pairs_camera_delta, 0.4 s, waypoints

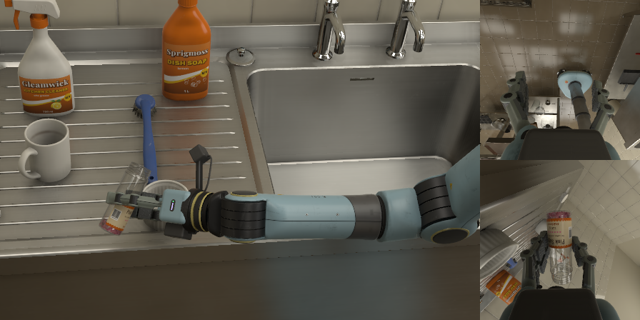R -199 68 1335, -89 -8 45, -42 -21 -88, 40. L -105 490 744, -7 74 67, -14 -67 73, 104. Camera 1959, 7 -74 -67

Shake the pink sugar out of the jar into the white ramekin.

R: position x=+4 y=+4 z=+1 rotation rx=-1.9 ry=-0.3 rz=+0.9 grip=-5 | L: position x=+0 y=+0 z=+0 rotation rx=+0.0 ry=+0.0 rz=+0.0
